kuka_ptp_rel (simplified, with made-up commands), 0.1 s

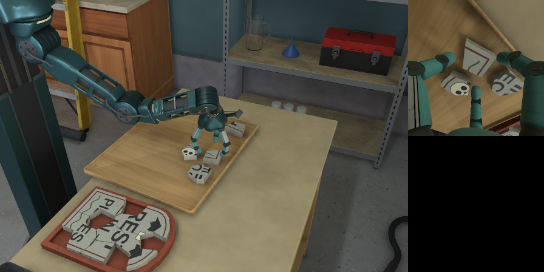R joints -10 51 63 42 -108 105, 600 158 62, 0 -1 -100, 18 -98 1, 74, tips 0 -45 153, 39 23 153, -39 22 152. Torso joints 597. Base. Camera 1062 -829 899, -36 72 -59, 90 44 -2

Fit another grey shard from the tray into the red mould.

PTP_REL {A1 0.16, A2 -0.10, A3 -0.54, A4 0.10, A5 0.47, A6 -0.32}
GRIP(74.3)
